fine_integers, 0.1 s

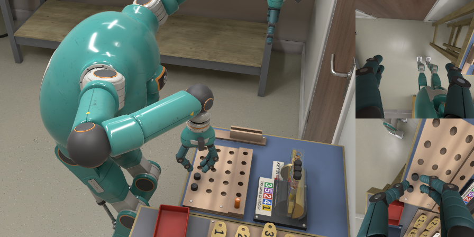R 351 -305 49, 2 0 -100, 92 39 1, 21, tips 0 -20 145, 12 18 147, -12 18 147. L 495 223 203, 0 0 -100, 0 -100 0, 126, tips 0 75 145, 12 -74 147, -12 -74 147. Base. Camera 492 -1180 974, -17 74 -65, 98 22 0
35123,-30543,4929,17226,26089,94,2065,0,-1972,14521,1151,1800,14655,-1152,1805,14663,49507,22313,20331,31408,25,8,12610,0,7515,14544,1151,-7408,14653,-1152,-7408,14653,0,0,0

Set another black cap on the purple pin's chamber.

35024,-30563,3429,17222,26116,105,2084,0,-1975,14515,1152,1724,14645,-1152,1742,14651,49522,22312,20309,31413,23,5,12610,0,7515,14544,1152,-7408,14653,-1152,-7408,14653,1,0,-1
